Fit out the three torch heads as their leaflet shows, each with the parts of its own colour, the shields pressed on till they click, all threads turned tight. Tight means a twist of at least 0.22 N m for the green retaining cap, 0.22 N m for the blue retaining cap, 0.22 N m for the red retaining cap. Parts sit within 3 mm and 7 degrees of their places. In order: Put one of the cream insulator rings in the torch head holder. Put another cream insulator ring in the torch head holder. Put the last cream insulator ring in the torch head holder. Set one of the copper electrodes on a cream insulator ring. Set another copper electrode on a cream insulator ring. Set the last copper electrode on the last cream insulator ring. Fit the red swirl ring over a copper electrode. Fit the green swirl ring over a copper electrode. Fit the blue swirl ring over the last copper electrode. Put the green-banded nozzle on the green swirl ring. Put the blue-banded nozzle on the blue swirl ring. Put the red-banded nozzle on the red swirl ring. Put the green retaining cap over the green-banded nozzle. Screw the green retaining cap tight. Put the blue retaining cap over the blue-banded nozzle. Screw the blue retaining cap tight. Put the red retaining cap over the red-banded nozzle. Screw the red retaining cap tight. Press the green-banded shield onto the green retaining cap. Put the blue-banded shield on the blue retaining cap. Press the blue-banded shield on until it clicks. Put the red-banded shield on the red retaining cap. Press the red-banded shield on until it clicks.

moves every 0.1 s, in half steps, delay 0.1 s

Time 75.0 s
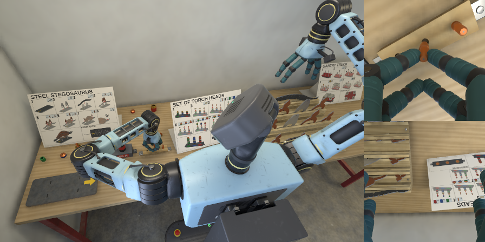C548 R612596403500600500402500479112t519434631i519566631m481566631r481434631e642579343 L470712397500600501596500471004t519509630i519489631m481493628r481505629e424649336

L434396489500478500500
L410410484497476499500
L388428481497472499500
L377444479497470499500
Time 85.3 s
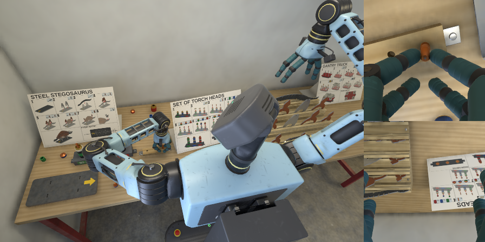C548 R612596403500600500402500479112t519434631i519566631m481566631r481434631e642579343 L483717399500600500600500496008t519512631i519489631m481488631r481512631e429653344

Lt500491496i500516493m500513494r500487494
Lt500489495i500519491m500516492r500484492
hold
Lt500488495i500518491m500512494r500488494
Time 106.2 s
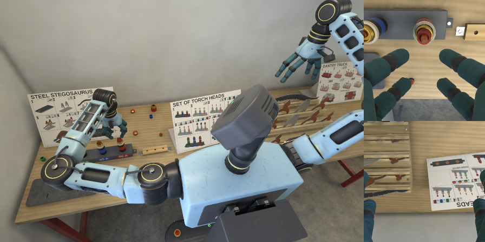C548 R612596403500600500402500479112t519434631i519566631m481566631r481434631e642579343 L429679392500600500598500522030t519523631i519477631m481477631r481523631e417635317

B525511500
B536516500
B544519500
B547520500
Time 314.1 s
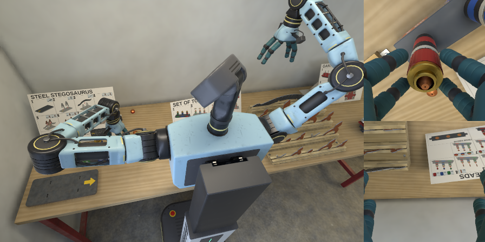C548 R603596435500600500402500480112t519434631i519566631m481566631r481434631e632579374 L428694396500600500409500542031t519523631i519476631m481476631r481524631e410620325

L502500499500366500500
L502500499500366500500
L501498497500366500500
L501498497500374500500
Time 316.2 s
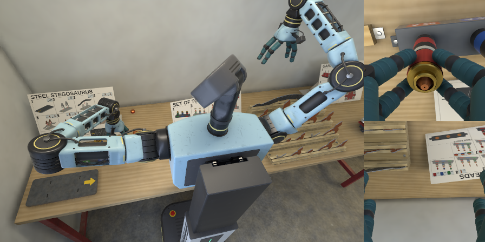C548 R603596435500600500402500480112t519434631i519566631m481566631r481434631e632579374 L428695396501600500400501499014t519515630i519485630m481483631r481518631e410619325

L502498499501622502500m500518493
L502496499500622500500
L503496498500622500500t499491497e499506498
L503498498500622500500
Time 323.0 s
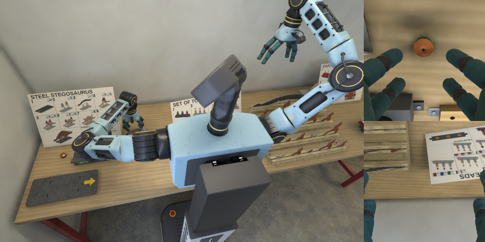C548 R604596435500600500402500480112t519434631i519566631m481566631r481434631e632579374 L440712430500600500598500521044t519530631i519470631m481470631r481530631e413659358

L502544482
L502554482
L501552487
L500546493
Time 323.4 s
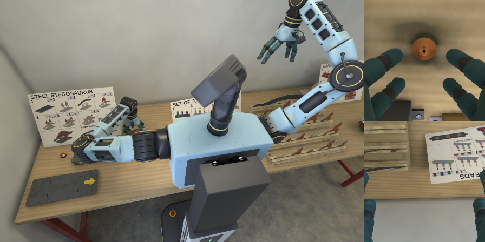C548 R604596435500600500402500480112t519434631i519566631m481566631r481434631e632579374 L440719428500600500598500521044t519530631i519470631m481470631r481530631e413660356

L501528497
hold
hold
hold
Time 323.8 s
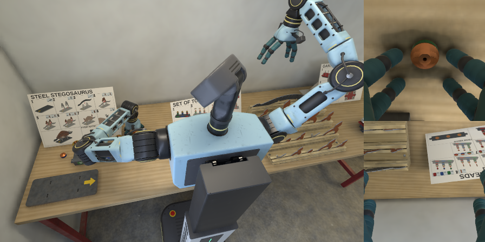C548 R603596435500600500402500480112t519434631i519566631m481566631r481434631e632579374 L440725427500600500598500521044t519530631i519470631m481470631r481530631e414662356

Lt500494500i500506500m500506500r500494500
Lt500488500i500512500m500512500r500488500
Lt500488500i500512500m500512500r500488500
Lt500497499i500505499m500504499r500496499
Lt500495498i500509497m500508497r500492497
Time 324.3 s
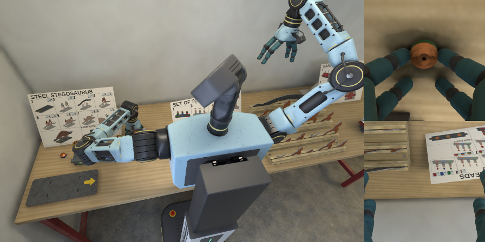C548 R604596435500600500402500480112t519434631i519566631m481566631r481434631e632579374 L440725427500600500598500521026t519521631i519478631m481479631r481521631e414662355

Lt500492497i500514495m500511496r500489496
Li500512496
Lt500491498i500513496m500507498r500493498
hold
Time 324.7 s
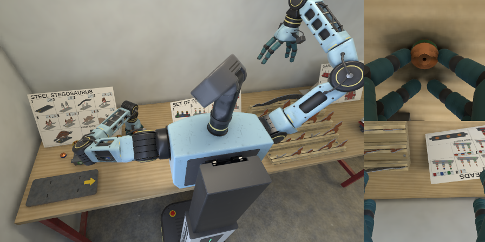C548 R603596435500600500402500480112t519434631i519566631m481566631r481434631e632579374 L440725427500600500598500521024t519520630i519480631m481489628r481511628e414662355

hold
hold
L501474497
L498444497
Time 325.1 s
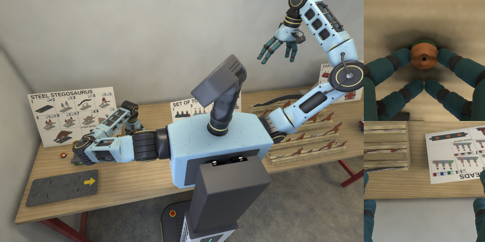C548 R604596435500600500402500480112t519434631i519566631m481566631r481434631e632579374 L440725427500600500598500521023t519519631i519480631m481492627r481508627e414662355

L493412493
L485394486
L470388474
L456390465
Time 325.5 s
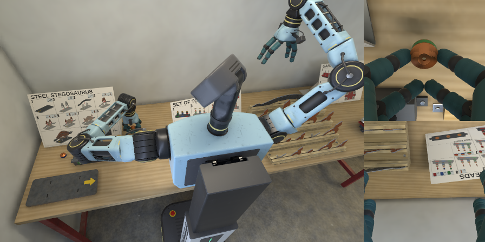C548 R604596435500600500402500480112t519434631i519566631m481566631r481434631e632579374 L438710426500600501598500521023t519519631i519480631m481492627r481508627e412657354

L442400455
L431412446
L421426438
L413438431
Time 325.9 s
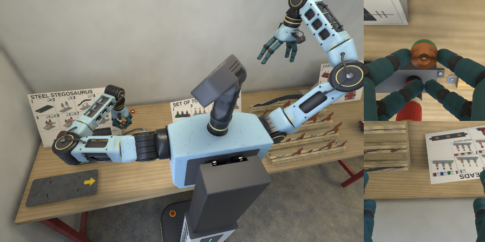C548 R603596435500600500402500480112t519434631i519566631m481566631r481434631e632579374 L427693418500600501598500521023t519519631i519480631m481492627r481508627e407645345

L408450427
L407458426
L406466424e525412427
L403472423
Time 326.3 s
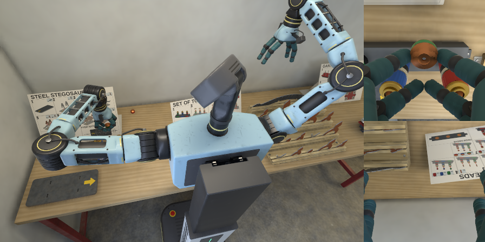C548 R603596435500600500402500480112t519434631i519566631m481566631r481434631e632579374 L413685407500600501598500521023t519519631i519480631m481492627r481508627e408625330

L403480423
L401486423
L402494422
L407500426498500501500
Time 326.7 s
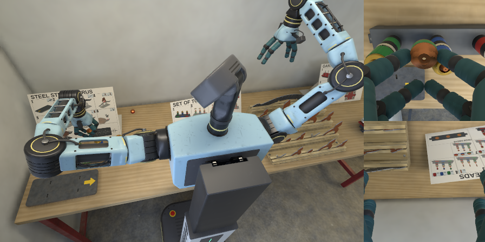C548 R603596435500600500402500480112t519434631i519566631m481566631r481434631e632579374 L394681392500600501598500521023t519519631i519480631m481492627r481508627e413614319

L427512441
L450520456
L474518477
hold
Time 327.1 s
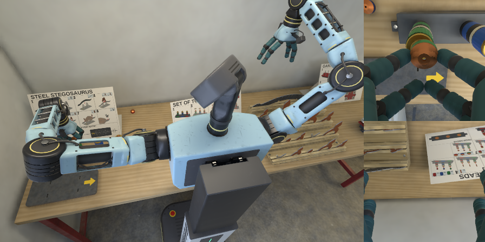C548 R603596435500600500402500480112t519434631i519566631m481566631r481434631e632579374 L381684382500600500598499521023t519519631i519480631m481492627r481508627e416611316

hold
hold
hold
hold
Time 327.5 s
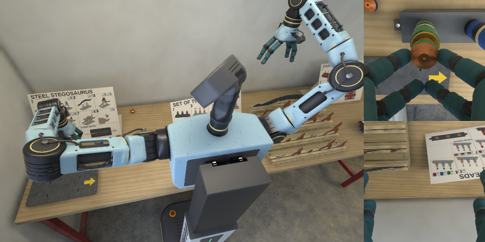C548 R603596435500600500402500480112t519434631i519566631m481566631r481434631e632579374 L380684381500600500598500521023t519519631i519480631m481492627r481508627e416611315

L503500498t500485494i500524490m500510495r500490495
L503504498t500476488i500536480m500522486r500478486
L503508498t500473485i500541475m500526482r500475482
L503510498t500472486i500542474m500526483r500475483
L503512498t500473487m500525483
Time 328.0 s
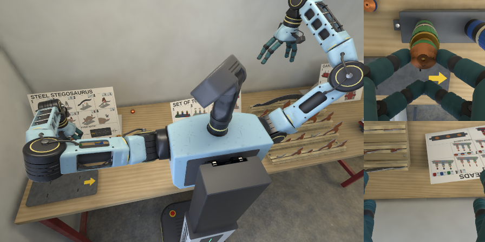C548 R603596435500600500402500480112t519434631i519566631m481566631r481434631e632579374 L380685381500600500598500521021t519517630i519480631m481495626r481505625e416611316

L503514498
L502512499
L502508499
L502504499
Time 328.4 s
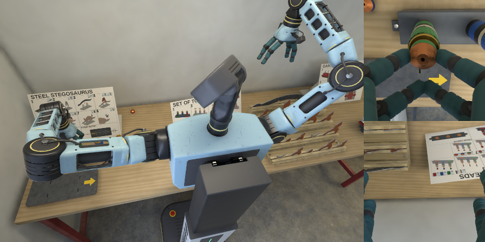C548 R603596435500600500402500480112t519434631i519566631m481566631r481434631e632579374 L381688381500600500598500521021t519517630i519480631m481495626r481505626e415612316

hold
hold
hold
L502504499
L502508499
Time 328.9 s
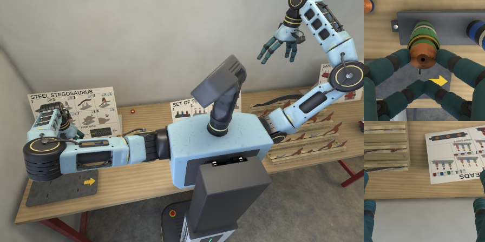C548 R603596435500600500402500480112t519434631i519566631m481566631r481434631e632579374 L381689381500600500598500521021t519517630i519480631m481495626r481505626e415612316

L502512499
L501516497
L501516497
L501518497
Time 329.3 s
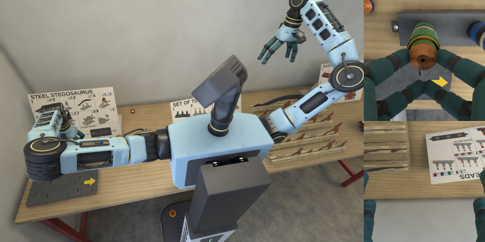C548 R604596434500600500402500480112t519434631i519566631m481566631r481434631e632579374 L381689381499600501598501521021t519517630i519480631m481495626r481505626e415612316

hold
hold
L500510500
L500504500
L500498500
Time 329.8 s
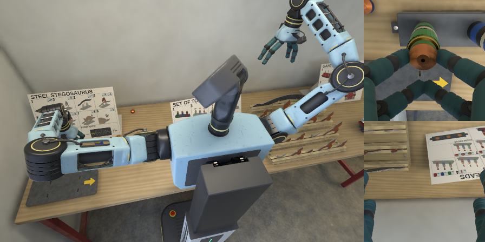C548 R604596434500600500402500480112t519434631i519566631m481566631r481434631e632579374 L381690381499600501598501521021t519517630i519480631m481495626r481505626e415612316

L502494499
L502494499i500543473
hold
hold
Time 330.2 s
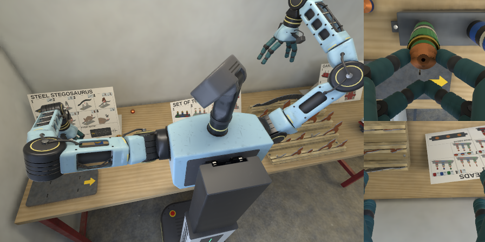C548 R603596435500600500402500480112t519434631i519566631m481566631r481434631e632579374 L381689381500600500598500521021t519518630i519480631m481495626r481505626e415612316

hold
Lt500486495i500524490m500513493r500486493
Lt500501500i500501500m500499500r500499500
Lt500502500i500498500m500498500r500502500
Lt500504500i500496500m500496500r500504500
Lt500508500i500492500m500488502r500513502
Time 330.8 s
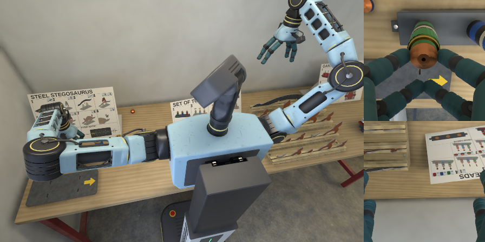C548 R603596435500600500402500480112t519434631i519566631m481566631r481434631e632579374 L381689381500600500598500521025t519520630i519478631m481493627r481506627e415612316

Lt500509500i500492499m500485503r500516503
Lt500504501i500497500m500485504r500515504
Lm500489503r500511503
hold
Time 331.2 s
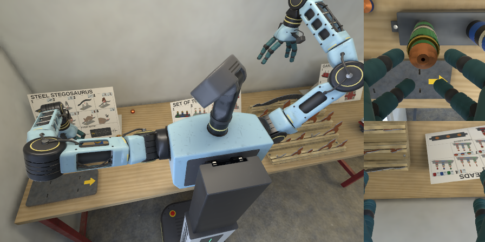C548 R603596435500600500402500480112t519434631i519566631m481566631r481434631e632579374 L381689381500600500598500521040t519528630i519471631m481482629r481519629e415612316

hold
Lm500498500r500502500
hold
hold
L501472497t500503500i500498500m500497500r500503500
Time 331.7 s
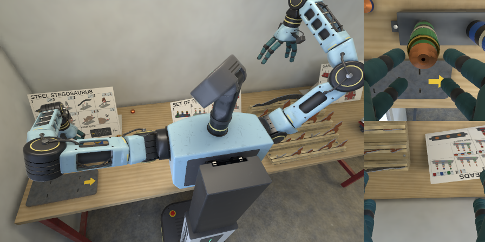C548 R603596435500600500402500480112t519434631i519566631m481566631r481434631e632579374 L381689381500600500598500521039t519527631i519472631m481473631r481527631e415612316

L494446499500496500500
L465442509500480500500i500498500
L429460520500460500500
L401498529500440500500
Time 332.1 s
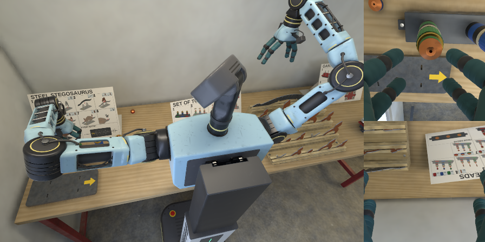C548 R603596435500600500402500480112t519434631i519566631m481566631r481434631e632579374 L379682381500600500597500524043t519530631i519471631m481471631r481529631e415611316

L392534533500426500500
L401570529500416500500
L418596522499414503500
L443612513499416503500
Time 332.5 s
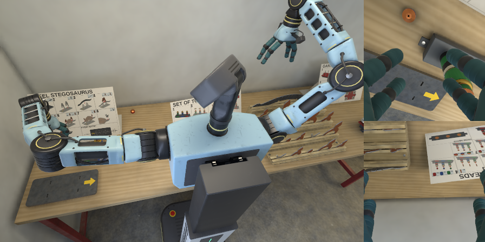C548 R603596435500600500402500480112t519434631i519566631m481566631r481434631e632579374 L361685387502600500579499562043t519530631i519470631m481470631r481530631e409623328

L464618508498422504500
L481608504499436506500
L489590502501454504500
L497556499501474504500
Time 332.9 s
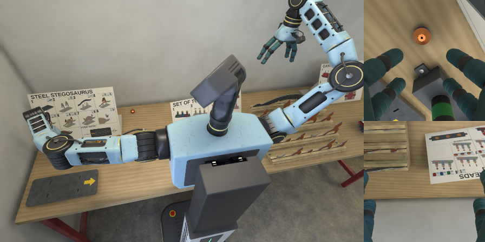C548 R603596435500600500402500480112t519434631i519566631m481566631r481434631e632579374 L352707389501600500538500592043t519530631i519470631m481470631r481530631e407637337

hold
L502506499
hold
hold
L505514497500500500500
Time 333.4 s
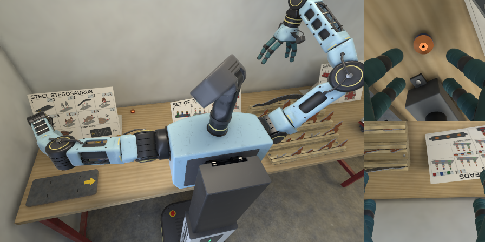C548 R603596435500600500402500480112t519434631i519566631m481566631r481434631e632579374 L351713389500600500531500595043t519530631i519470631m481470631r481530631e407640339

L508528494
L510544493
L510552493
L508552494
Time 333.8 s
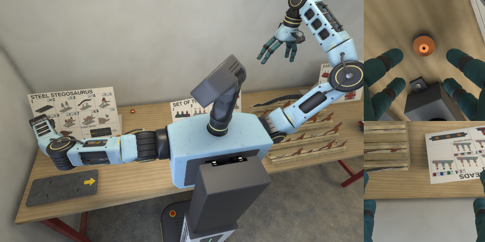C548 R603596435500600500402500480112t519434631i519566631m481566631r481434631e632579374 L352717389500600500531500595043t519530631i519470631m481470631r481530631e407641339

L505544497
L503526498
L503510501
hold
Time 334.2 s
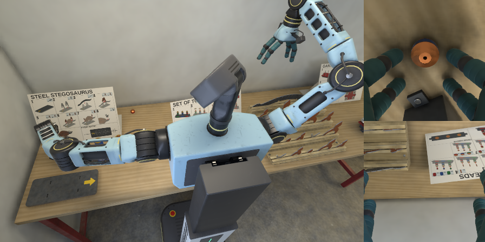C548 R603596435500600500402500480112t519434631i519566631m481566631r481434631e632579374 L353725388500600500531500595043t519530631i519470631m481470631r481530631e407645341

hold
hold
Lt500494500i500506500m500506500r500494500
Lt500488500i500512500m500512500r500488500
Lt500488500i500512500m500512500r500488500
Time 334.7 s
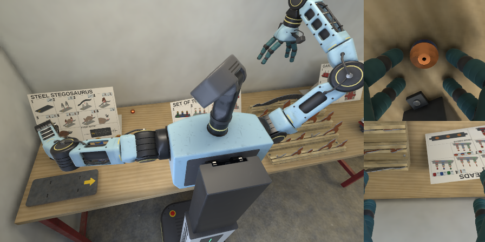C548 R603596435500600500402500480112t519434631i519566631m481566631r481434631e632579374 L353726388500600500531500595043t519530631i519470631m481470631r481530631e407645341

Lt500497499i500505499m500505499r500495499
Lt500495498i500509497m500508497r500492497
Lt500492497i500514495m500511496r500489496
Li500512496
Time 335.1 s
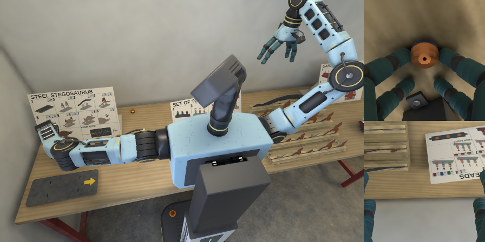C548 R603596435500600500402500480112t519434631i519566631m481566631r481434631e632579374 L353726388500600500531500595026t519521631i519479631m481482630r481518630e407645341

Li500511497m500505499r500495499
Lt500495499i500506498m500497501r500503501
Lt500496499i500505499m500495502r500506502
Lr500505502
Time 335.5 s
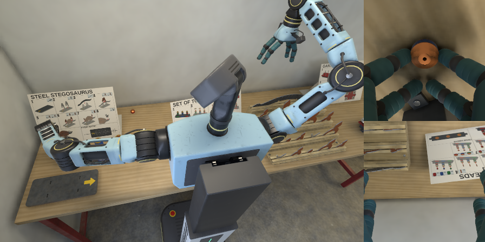C548 R603596435500600500402500480112t519434631i519566631m481566631r481434631e632579374 L353726388500600500531500595024t519520631i519480631m481490628r481510628e407645341

hold
L502494499
L502472499
L502444499
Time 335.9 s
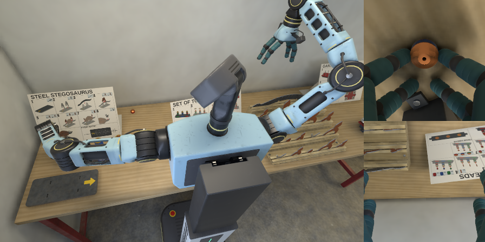C548 R603596435500600500402500480112t519434631i519566631m481566631r481434631e632579374 L353725388500600500531500595025t519520631i519479631m481486629r481515630e407645341

L503412498500506500500
L507388495500514500500i500507498r500499500
L512376496500526500500t500495499i500509497m500502499r500498499
L522374497500536500500t500494499i500510497m500503499r500497499
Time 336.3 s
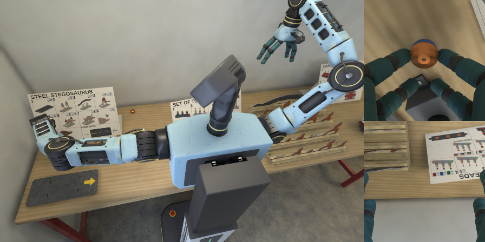C548 R603596435500600500402500480112t519434631i519566631m481566631r481434631e632579374 L353712388500600500534500594025t519520631i519479631m481486629r481515630e407638337

L534376496500546500500t500493498i500511496m500504498r500496498
L548382496499550498500i500512496m500504498r500495498e512440460
L567390495501554497500t500492497i500514496m500504498r500495498
L582402492501556497500m500503499
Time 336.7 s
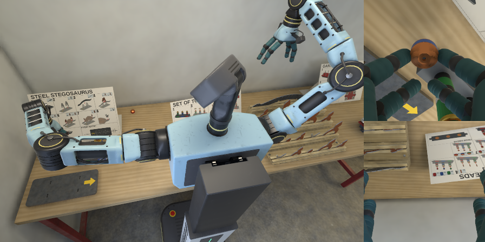C548 R603596435500600500402500480112t519434631i519566631m481566631r481434631e632579374 L358691388499600500557501582024t519520631i519480631m481489628r481511628e408625330

L598418491499558498500
L608432491499556498500
L618446491498554497500
L622460491499552496500
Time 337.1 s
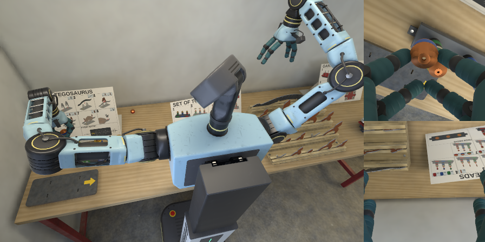C548 R603596435500600500402500480112t519434631i519566631m481566631r481434631e632579374 L374675388498600500581501558024t519520630i519480631m481492627r481508627e413614321

L627476490499550496500
L625494491501544497500
L602528493501534497500
L571558494501524497500
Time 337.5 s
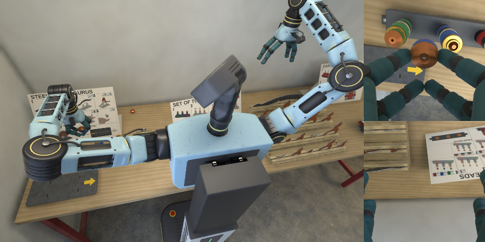C548 R603596435500600500402500480112t519434631i519566631m481566631r481434631e632579374 L395670387498600500595501531024t519520630i519480631m481492627r481508627e418608313

L538574495
L518570497
L506548498
hold
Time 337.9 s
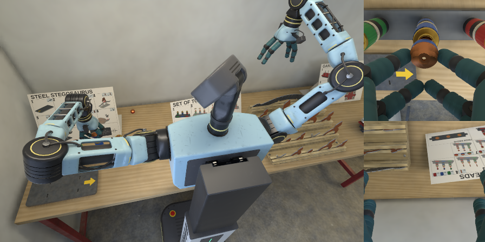C548 R603596435500600500402500480112t519434631i519566631m481566631r481434631e632579374 L405682386499600500598501521024t519520630i519480631m481492627r481508627e418608313

hold
Lt500495499i500510497m500496502r500504502
Lt500497500i500506498m500493503r500507503
Lt500496500i500508498m500496502r500505502
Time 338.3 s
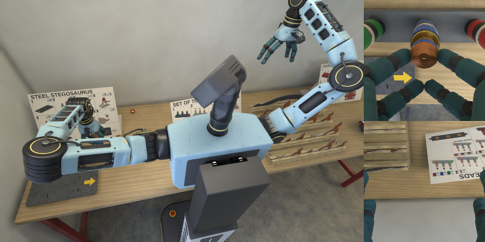C548 R603596435500600500402500480112t519434631i519566631m481566631r481434631e632579374 L405684386500600500598500521024t519520630i519480631m481492627r481508627e418608313

L502502499t500491497i500514495m500504498r500496498
L503504498t500486495i500521492m500512495r500488495
L503508498r500488495
L503510498t500486495i500523491m500509496r500491496
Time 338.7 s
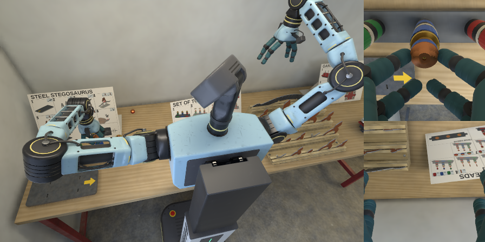C548 R603596435500600500402500480112t519434631i519566631m481566631r481434631e632579374 L405685386500600500598500521024t519520631i519480631m481490628r481510628e418608314

L503514498
L502514499
L502512499
L502508499500500500500
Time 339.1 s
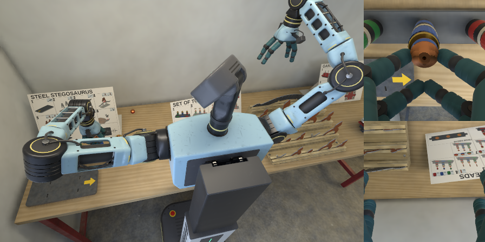C548 R603596435500600500402500480112t519434631i519566631m481566631r481434631e632579374 L405687386500600500598500521022t519519631i519481631m481494626r481506627e417609314

hold
L502502499
hold
hold
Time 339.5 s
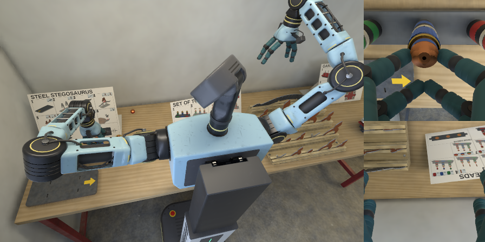C548 R603596435500600500402500480112t519434631i519566631m481566631r481434631e632579374 L405689386500600500598500521022t519519631i519481631m481494626r481506627e417609315

L502504499
L502510499
L502514499t500485495i500524490m500509496r500491496
L502516499t500482493i500529486m500513493r500487493
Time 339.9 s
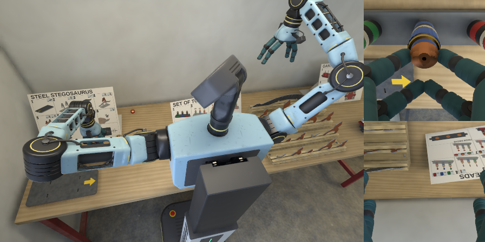C548 R604596434500600500402500480112t519434631i519566631m481566631r481434631e632579374 L405689386500600500598500521022t519519630i519481631m481494626r481506627e417609315

L502516499t500480492i500532484m500516491r500484491
L502518499t500477490i500536480m500520488r500480488
Lt500475489i500539477m500523485r500477485
Lt500472486i500541474m500526482r500474482
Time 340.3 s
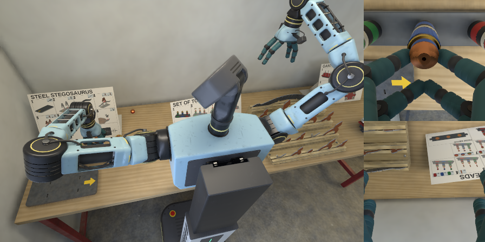C548 R604596434500600500402500480112t519434631i519566631m481566631r481434631e632579374 L405690386499600501598501521021t519518630i519481630m481495626r481505626e417609315

L500510500m500525482
L500504500e496508501
L500498500e496510501
L500494500
hold
